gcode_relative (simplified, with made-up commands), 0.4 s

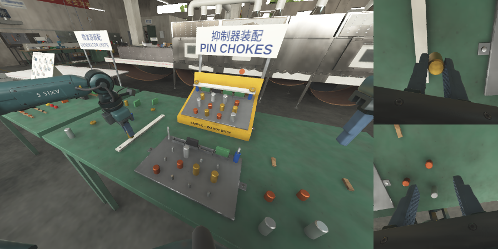R 340 -330 1054, 0 0 -100, -29 -96 0, 50. L 489 280 918, 14 -10 -99, -57 -82 0, 21. Base. Head 6 34. Camera 117 9 1226, 82 8 -57, 10 -99 0

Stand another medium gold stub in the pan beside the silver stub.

T2 G91 G1 X-14.4 Y-89.1 Z5.5 A0.0 B0.0 C0.0 S0.3
